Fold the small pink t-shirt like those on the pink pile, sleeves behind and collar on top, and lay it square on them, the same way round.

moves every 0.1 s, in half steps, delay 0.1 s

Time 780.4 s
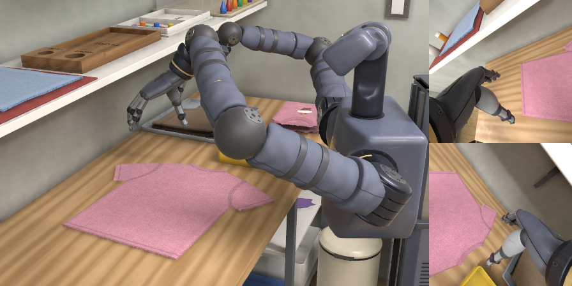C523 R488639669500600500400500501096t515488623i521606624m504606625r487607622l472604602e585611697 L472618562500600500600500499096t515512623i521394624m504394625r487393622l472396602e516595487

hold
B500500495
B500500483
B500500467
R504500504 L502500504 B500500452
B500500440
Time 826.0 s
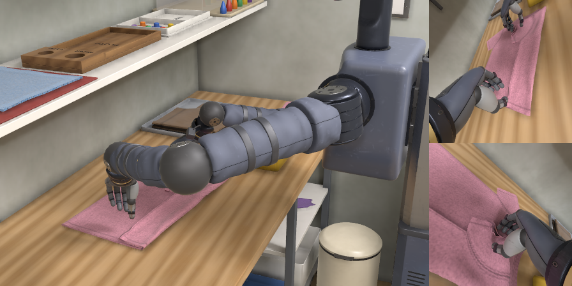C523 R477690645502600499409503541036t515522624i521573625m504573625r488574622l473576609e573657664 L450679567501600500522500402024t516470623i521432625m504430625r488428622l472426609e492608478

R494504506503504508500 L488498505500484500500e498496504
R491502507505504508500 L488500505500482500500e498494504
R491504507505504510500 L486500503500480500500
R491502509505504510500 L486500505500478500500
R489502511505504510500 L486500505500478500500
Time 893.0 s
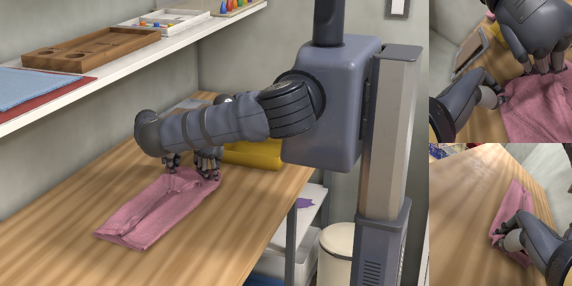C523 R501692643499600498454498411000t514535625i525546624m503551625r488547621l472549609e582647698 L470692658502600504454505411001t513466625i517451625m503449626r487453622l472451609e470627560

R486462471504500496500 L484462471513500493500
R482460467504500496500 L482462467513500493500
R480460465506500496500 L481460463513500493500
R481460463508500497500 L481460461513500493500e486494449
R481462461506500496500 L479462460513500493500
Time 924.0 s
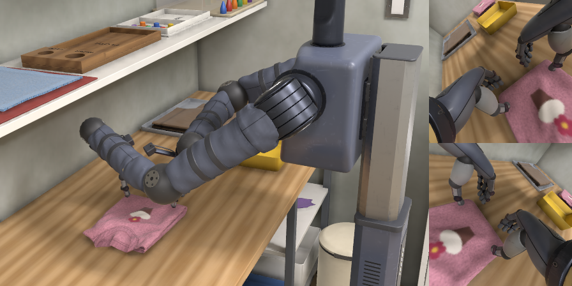C523 R474689601483598495488503599046t515516624i521577625m504577625r487578622l472580609e516632650 L445687611509599486446493416046t515484624i521423625m504423626r487422622l472420609e475647541

R502524500e510524497 L500526500504498498500
R502522500e510522497 L500528500
R500518500e510522497 L502526500
R500512500e510520497 L500518500
R500506500 L500510500
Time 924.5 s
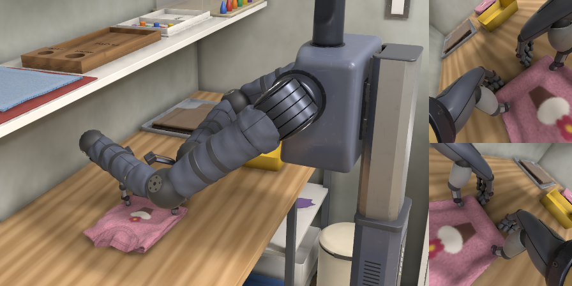C523 R474694601483598495488502599046t515516624i521577625m504577625r487578622l472580609e518638649 L445694611511599489447496415046t515484624i521423625m504423626r487422622l472420609e477650540

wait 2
R500504500
hold
R500504500
L500504500
Lt499500501
R500506500
Rt500499501
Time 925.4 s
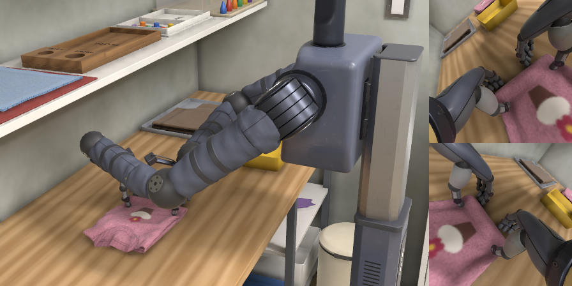C523 R474695601483598495488503599045t515517624i521577625m504577625r487578622l472580609e519639649 L445695611510599489447496415046t515484625i521423625m504423626r487422622l472420609e477650541

hold
Rt499499501
R498506500
Rt499499500 Lt500500499
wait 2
Rt500504500i500496500m500496500r500495500l500497500 Lt500496500i500504500m500505500r500505499l500503500
R500506498498500500500t500505500m500495500l500496500 L498504498498500500500t500495500i500505500r500506499l500504500
R500506496496500500500t500505500i500495500m500495500r500495500l500496500 L496504496496500502500i500505500m500506500r500505500l500504500
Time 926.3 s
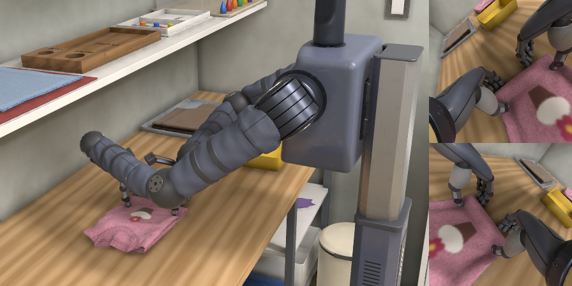C523 R474695601483598494488503599042t515518625i521575625m504575625r487575622l472578609e519639649 L445695611510599489447496415043t515483624i521425625m504425626r487425622l472422609e477650541

R500506498496500498500t500505500i500495500m500495500r500494500l500496500 L496502496496502504500t500496500i500505500m500506500r500505500l500504500
R500504496496498498500t500505500m500495500r500494500l500496500 L498502496496502502500t500496500i500505500m500506500r500505500l500504500
R500504496t500505500i500495500m500495500r500494500l500496500 L496502496t500496500i500505500m500506500r500505500l500504500
R500504494500500500500t500505500i501495500m500495500r500494500l500495500 L496502494498500500500t500496500i500505500m500506500r500505500l500505500
R500504494t500506500i500495500m500495500r500494500l500495500 L496502494t500496500i500505500m500506500r500505500l500505500
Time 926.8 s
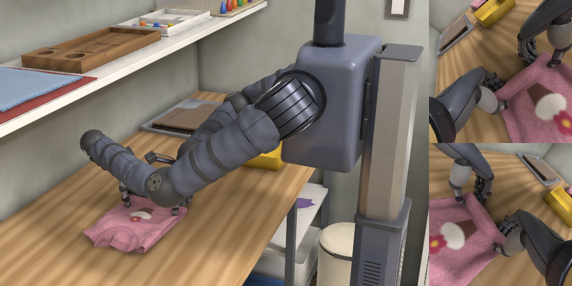C523 R474695599484598490487508599029t515523625i521568625m504567625r487566622l472572609e520640650 L445695610508599485447492416029t515477624i521433625m504435626r487433621l472428609e476649541

R498506494t500506500i500495500m500495500r500494500l500495500 L496504494t499496500i500505500m500506499r500505500l500505500
R498506494t499506500i500495500m500495500r500494500l500494500 L496504494t500496500i500505500m500506499r500505500l500506500
R500504494t500507500i500494500m500494500r500494500l500494500 L496504494t500496500i500506500m500506500r500505500l500506500
R500504494t500507500i500494500m500494500r500494500l500494500 L496504494t500496500i500506500r500505500l500506500
R500506494t500508499i500493499m500494499r500494500l501494500 L494504494t500495500i500507499m500506499r500505500l500506500
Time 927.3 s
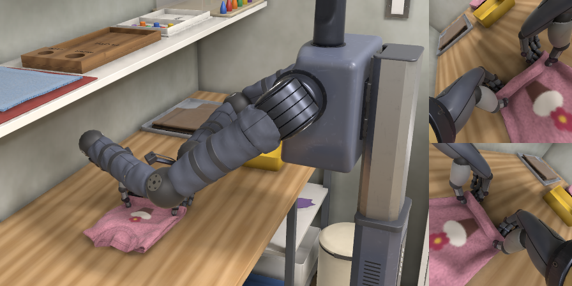C523 R474695598483598490487508599016t515530625i521562626m504559626r487557622l472562609e520640648 L444695609508599485447491416016t515472624i522440626m504442626r487441622l472437609e476649540

Rt499509499i500492499m500494499r500494499l501494500 Lt500495500i499508499m500507499r500505500l500506500
Rt499504499i500492499m500494499r500494499l500494500 Lt500494500i499508499r500505500l501506500
Ri500493499m500495500r500495500l500494500 Lt500494500i499507499m500506499r500505500l501506500
Ri500492499m501494500l500494500 L498506500t500498499i500508498m500507499r500505500l500506500
Ri500494499m501494500l500495500 Lt500492498i500506498m500503498r500505500l500505500
